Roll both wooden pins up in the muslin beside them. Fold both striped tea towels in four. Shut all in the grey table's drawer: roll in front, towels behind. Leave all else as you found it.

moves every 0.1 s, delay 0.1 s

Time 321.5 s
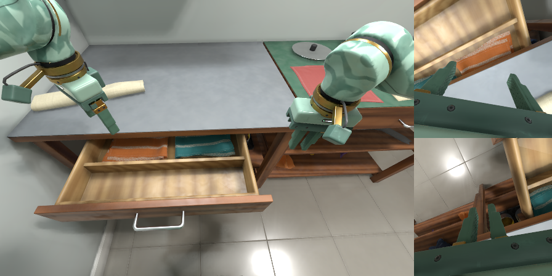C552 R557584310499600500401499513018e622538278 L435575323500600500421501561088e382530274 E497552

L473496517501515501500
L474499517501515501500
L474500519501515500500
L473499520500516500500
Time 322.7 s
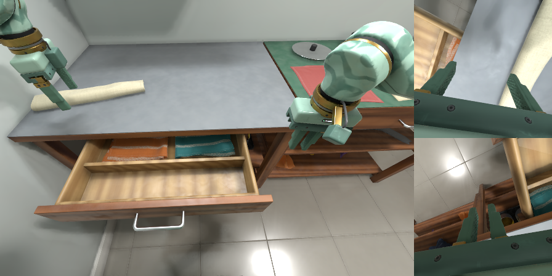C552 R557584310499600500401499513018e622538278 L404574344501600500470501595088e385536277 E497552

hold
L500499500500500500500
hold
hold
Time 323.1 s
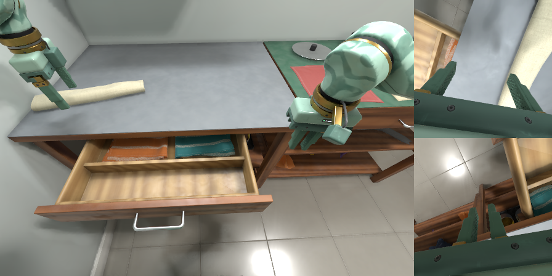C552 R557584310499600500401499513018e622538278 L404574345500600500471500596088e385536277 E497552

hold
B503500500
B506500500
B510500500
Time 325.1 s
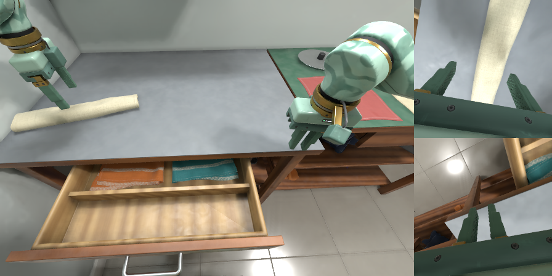C552 R557584310499600500401499513018e622538278 L404574345500600500471500596088e385536277 E497552

hold
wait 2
L499502501
L497505502
L495509504
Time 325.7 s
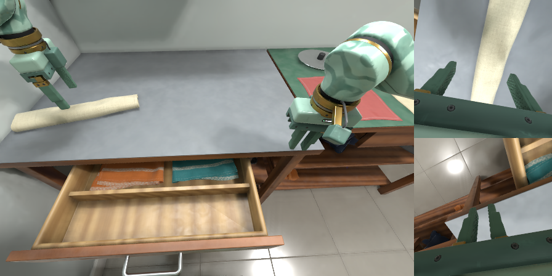C552 R557584310499600500401499513018e622538278 L403574345500600500471500596088e385536277 E497552

L494512505500499500500
L493515506
L493516506
L494516504
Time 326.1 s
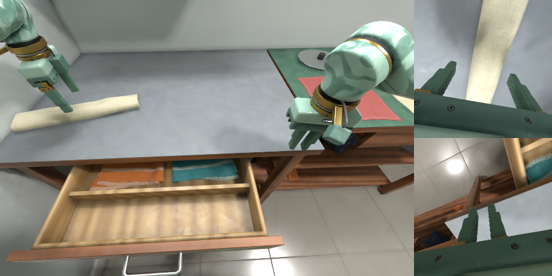C552 R557584310499600500401499513018e622538278 L401580348500600499470501595088e387539278 E497552

L496515503
L498515501
L499516500
L500516500
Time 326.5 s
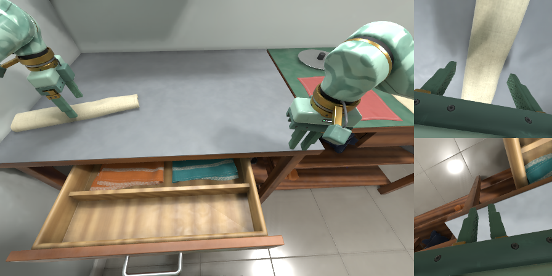C552 R557584310499600500401499513018e622538278 L399587349500600500470500595088e387543279 E497552

L500515500
L501511499
L500508499
hold
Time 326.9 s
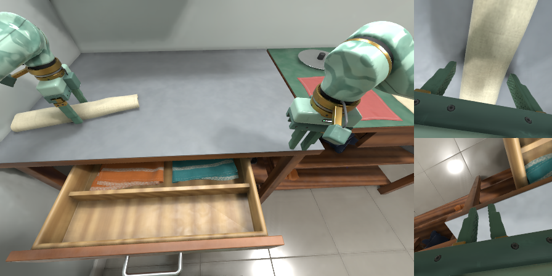C552 R557584310499600500401499513018e622538278 L399593349500600500470500595088e387546278 E497552

hold
hold
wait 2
L500500499500499500494
hold
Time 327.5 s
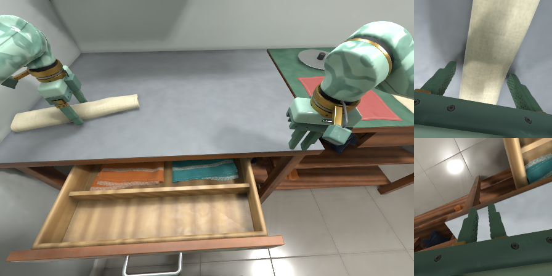C552 R557584310499600500401499513018e622538278 L399593349500600500470500595088e387547278 E497552

L500499499500500500494
L500499500
L500499500500500500494
hold
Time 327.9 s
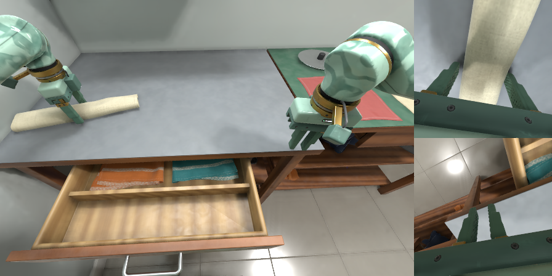C552 R557584310499600500401499513018e622538278 L399593349500600500470500595072e387547278 E497552

L500499499500500500494
hold
L500499499501500500494
hold
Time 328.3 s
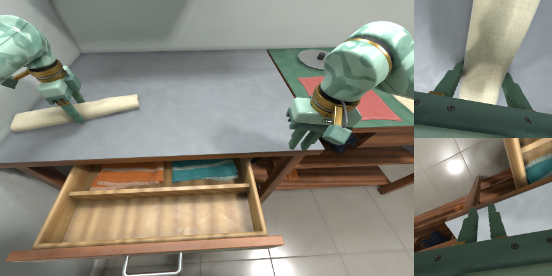C552 R557584310499600500401499513018e622538278 L399593349500600500470500595060e387547278 E497552

L500499500500500500494
hold
L501500500500500500494
hold
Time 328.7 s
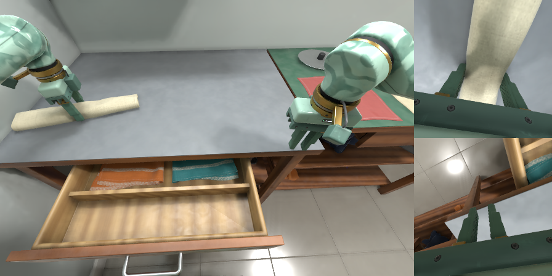C552 R557584310499600500401499513018e622538278 L399593349500600500470500595056e387547278 E497552

L500500499500500500494
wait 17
L500498499
L500496499
L501494499
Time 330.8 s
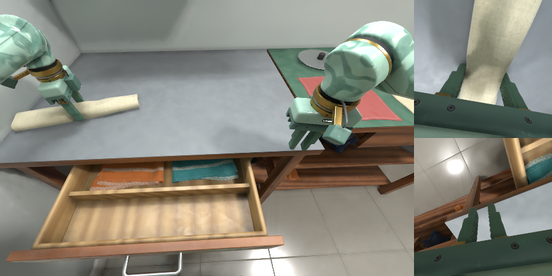C552 R557584310499600500401499513018e622538278 L399593349500600500470500595054e387546278 E497552

L501494498500500500494
L502494498
L502493498500500500494
L503493498
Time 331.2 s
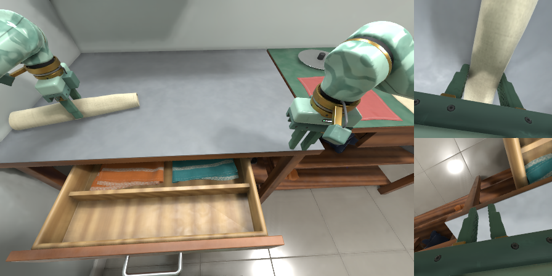C552 R557584310499600500401499513018e622538278 L400591348500600500470500595042e387545278 E497552

L504493497500500500494
L503494497
L502496498500500500494
hold
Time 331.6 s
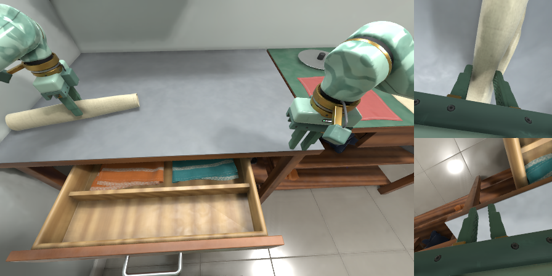C552 R557584310499600500401499513018e622538278 L401588348500600500470500595030e386544278 E497552

L501499499500500500494
hold
L500499499500500500494
hold
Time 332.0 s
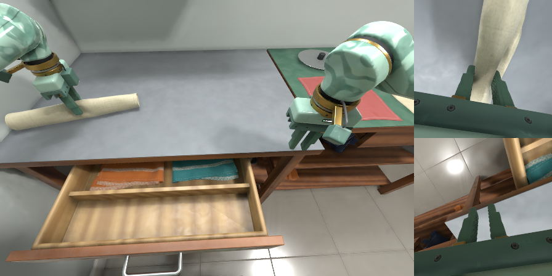C552 R557584310499600500401499513018e622538278 L401588347500600500470500595028e386544278 E497552

L500499500500500500494
hold
hold
L501497499
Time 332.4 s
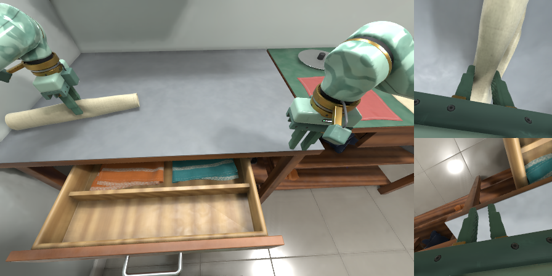C552 R557584310499600500401499513018e622538278 L401588348500600500470500595028e387544278 E497552

L502495498
L503493497
L503493497
L504492497
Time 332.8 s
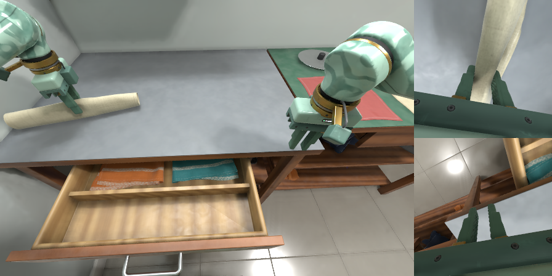C552 R557584310499600500401499513018e622538278 L402586347500600500470500595028e386543277 E497552

L505491496
L505491496
L507493496
L510495496500501500500
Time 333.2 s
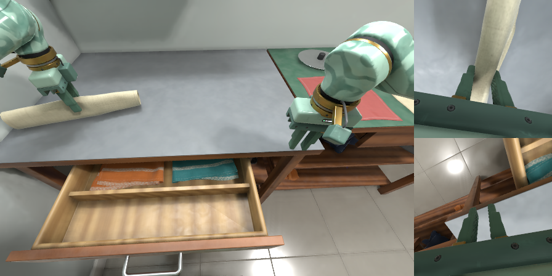C552 R557584310499600500401499513018e622538278 L404584346500600500470500595028e386542277 E497552

L514495495500502500500
L518495494500502500500
L521495493500503500500
L523496493500503500500
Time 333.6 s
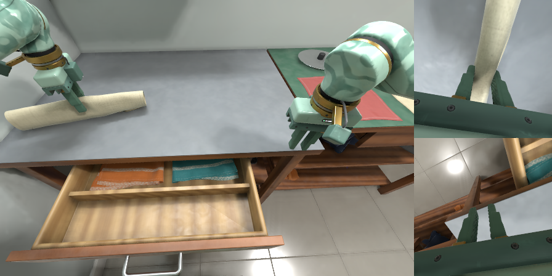C552 R557584310499600500401499513018e622538278 L411582344499600500472500596028e386541277 E497552

L523496494500503499500
L522496495500503499500
L517497495500503500500
L512498496
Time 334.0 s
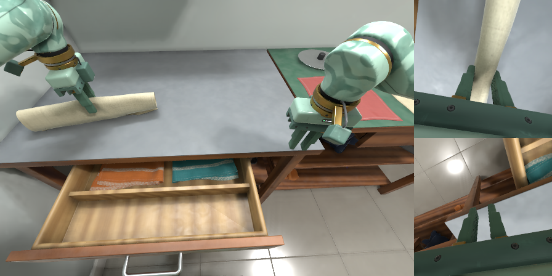C552 R557584310499600500401499513018e622538278 L420581342500600500476500597028e387540278 E497552

L507498498500501500500
hold
hold
hold
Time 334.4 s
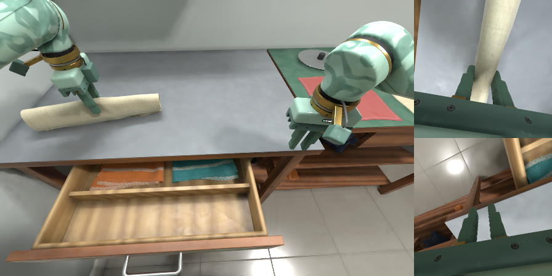C552 R557584310499600500401499513018e622538278 L422581341500600500478500597028e387540279 E497552

hold
L500499499
L501499499
L504497498500501500500
L508495496500502500500
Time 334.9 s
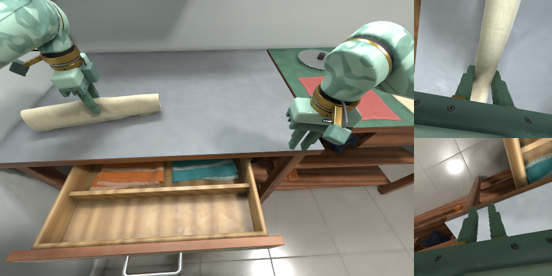C552 R557584310499600500401499513018e622538278 L422581341500600500478500597028e387540279 E497552

L514493494500504500500
L520491492500505500500
L525490490500505500500
L527490489500505500500
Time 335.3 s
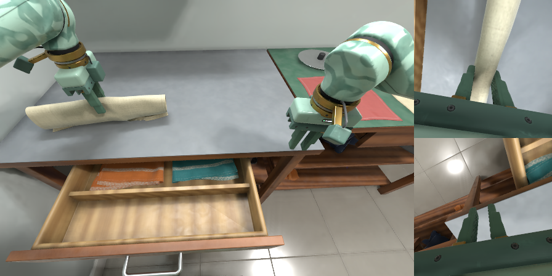C552 R557584310499600500401499513018e622538278 L429578339500600500483500599028e388538280 E497552

L527491489500505500500
L526493490500504500500
L525494489499503500500
L525496489499502500500
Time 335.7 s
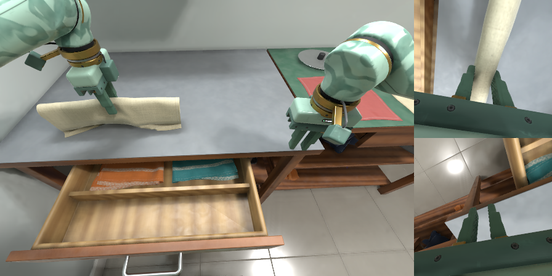C552 R557584310499600500401499513018e622538278 L440575334500600500489500599028e391535282 E497552

L526496488500502500500
L528497487500502500500
L529497486500502500500
L529497486
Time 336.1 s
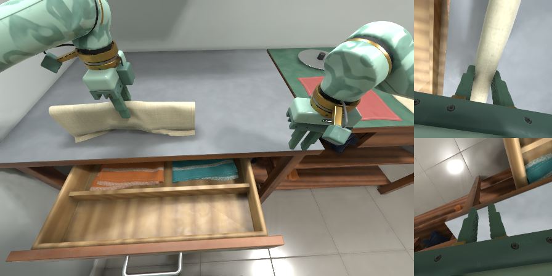C552 R557584310499600500401499513018e622538278 L451574330499600500492500600028e395533285 E497552

L527497487500501499500e512499508
L525498488
L522498489500501500500
L518498491
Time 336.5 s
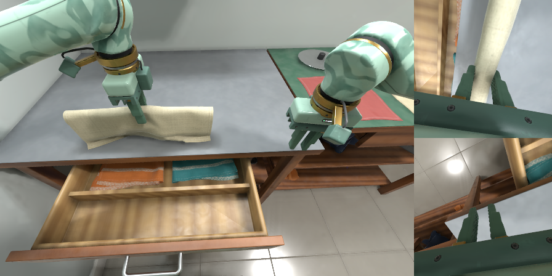C552 R557584310499600500401499513018e622537278 L463573324500600500494500600028e400532289 E497552

L513498493500501500500
L509498495
hold
hold
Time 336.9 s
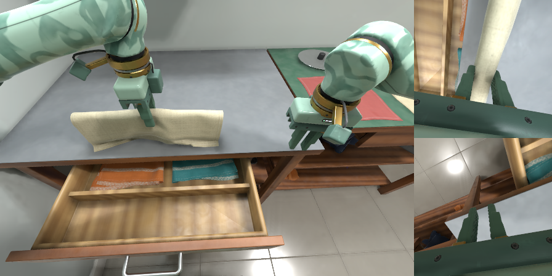C552 R557584310499600500401499513018e622537278 L468573322500600500495500600028e404531291 E497552

hold
hold
hold
hold
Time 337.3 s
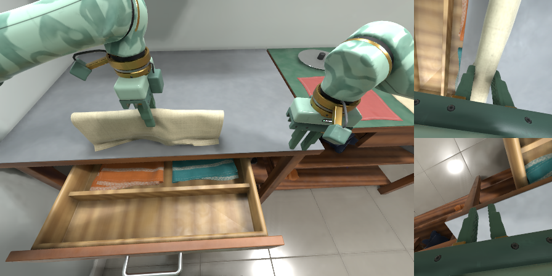C552 R557584310499600500401499513018e622537278 L468573322500600500495500600028e404531291 E497552

hold
hold
L500499495
L500499489
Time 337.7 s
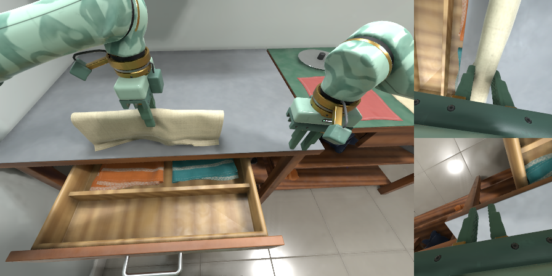C552 R557584310499600500401499513018e622537278 L468573322500600500495500600028e404531291 E497552

L500500482
L501500477
L501500474
L500500472
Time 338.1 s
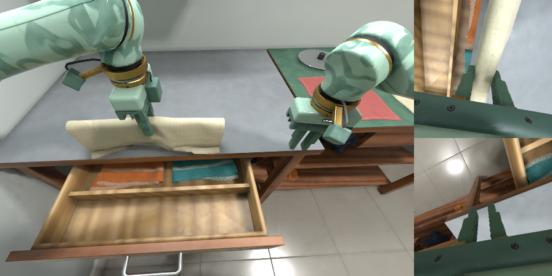C552 R557584310499600500401499513018e622537278 L468573314500600500495500600028e401530289 E497552

L500501475
L500502478e496502497
L500504483
L500508487
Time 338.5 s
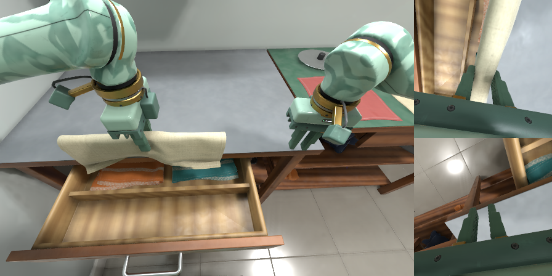C552 R557584310499600500401499513018e622538278 L468575305500600500495500600028e399529288 E497552

L500514489
L500517491
L500519492
L500519494
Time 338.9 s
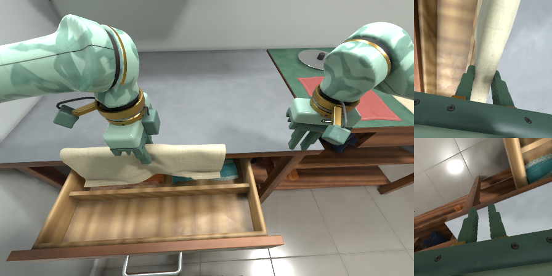C552 R557584310499600500401499513018e622538278 L468581301500600500495500600028e397533287 E497552

L500520495
L500520497
L500521498
L500520498
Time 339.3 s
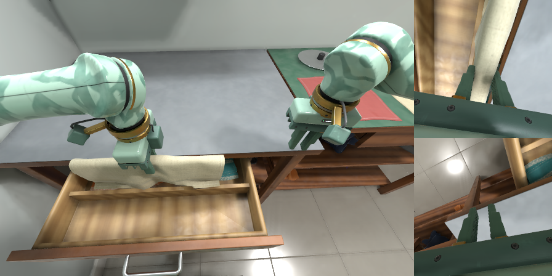C552 R557584310499600500401499513018e622538278 L468590299500600500495500600028e397540287 E497552

L500517498
L500512497
L501507493
L501503489
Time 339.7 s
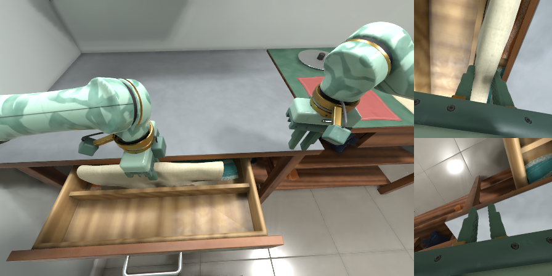C552 R557584310499600500401499513018e622538278 L468597298500600500495500600028e397545286 E497552

L501501484
L500501480e499503499
L500501480
L501502483
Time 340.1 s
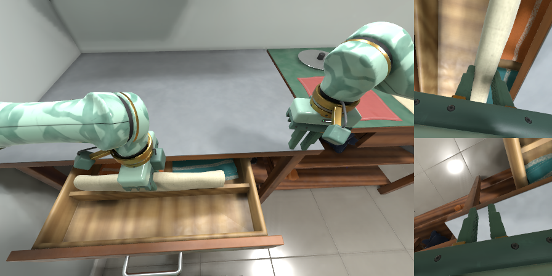C552 R557584310499600500401499513018e622537278 L468598291500600500495500600028e396546286 E497552

L501503487
L501506489
L500510491
L500512492
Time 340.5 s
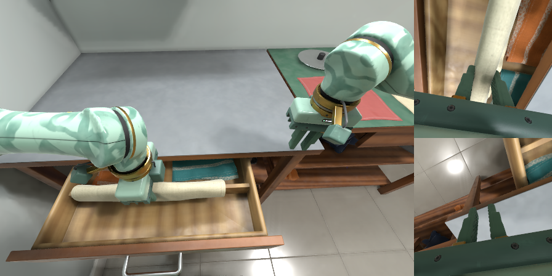C552 R557584310499600500401499513018e622538278 L469600286500600500495500600028e396547285 E497552

L500510495
L500507496
hold
L500500499
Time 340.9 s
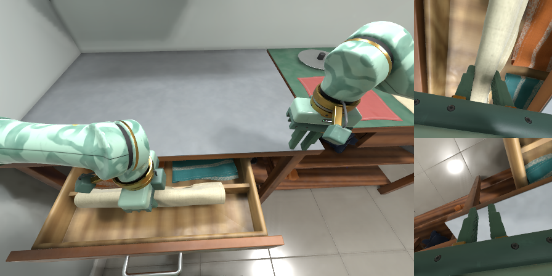C552 R557584310499600500401499513018e622538278 L469604284500600500495500600028e396551285 E497552

hold
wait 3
L501499500
hold
hold
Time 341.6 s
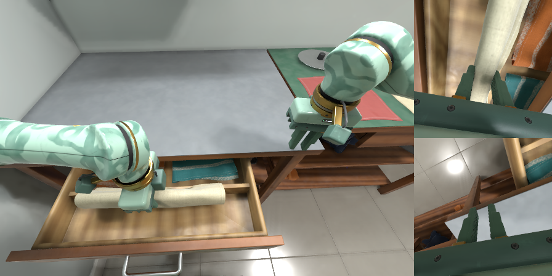C552 R557584310499600500401499513018e622538278 L469604284500600500495500600028e396551285 E497552

hold
L500501498
L500502496499500500500
L500504493497500500500
L500506491496500500500
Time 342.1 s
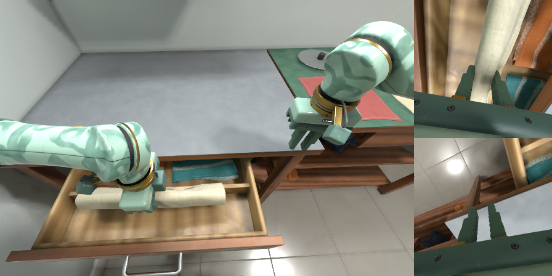C552 R557584310499600500401499513018e622538278 L469605284500600499495501600028e397551285 E497552

L501507490496500500500
L501506490496500500500
L501506490496500500500
L500505489496500500500
